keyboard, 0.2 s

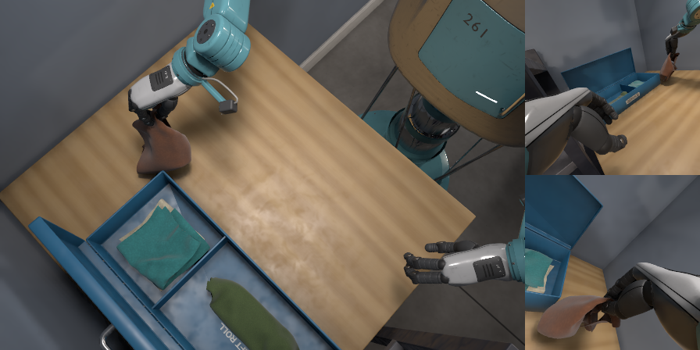R -199 756 343, -24 97 -6, -94 -25 -23, 0, tips 15 38 125, 21 52 126, 3 51 126. L 281 763 92, -39 88 28, 85 24 46, 33, tips 15 -24 124, 21 -71 125, 4 -73 125. Base. Camera 1773, 1 96 29, 100 -1 0

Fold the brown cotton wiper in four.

R> d23 r13 s7 q1 j2 L> a9 r1 w4 i3 e1 j2 z4 thumb 0 2 1 index 0 -2 0 middle 0 0 1
